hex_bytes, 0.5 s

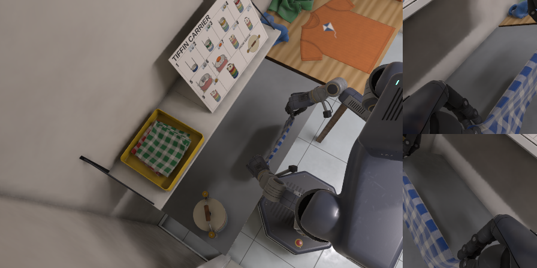R 247 1281 544, -10 99 -8, -99 -9 8, 0, tips 15 39 126, 25 49 125, 7 51 126, -10 43 56, -22 42 51. L 89 1283 312, 7 99 14, 50 9 -86, 0, tips 16 -37 124, 25 -50 125, 6 -50 124, -10 -43 56, -22 -42 51. Base. Camera 1484, -12 93 34, 99 13 0

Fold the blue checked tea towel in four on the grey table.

98C54E8468F681167FFFF80080080080080080080080080080080080080080080095BAC685270580A947FFF800800800800800800800800800800800800800800800800800800
